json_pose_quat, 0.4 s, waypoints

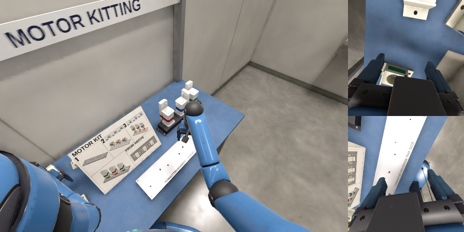R 530 15 228, 0 0 -100, 0 -100 0, 94. L 216 613 87, 0 0 -100, 91 -42 0, 94. Base. Camera 103 13 917, 63 12 -77, 19 -98 0
{"right": {"position": [0.530, 0.015, 0.228], "rotation": [0.000, -1.000, 0.000, -0.001], "gripper": 0.094}, "left": {"position": [0.216, 0.613, 0.087], "rotation": [0.001, 0.844, 0.537, 0.000], "gripper": 0.094}, "base": [0.000, 0.000, 0.000]}

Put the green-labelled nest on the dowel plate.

{"right": {"position": [0.532, 0.016, 0.227], "rotation": [0.000, -1.000, 0.000, 0.000]}, "left": {"position": [0.161, 0.545, 0.070], "rotation": [0.001, 0.886, 0.463, 0.000]}}
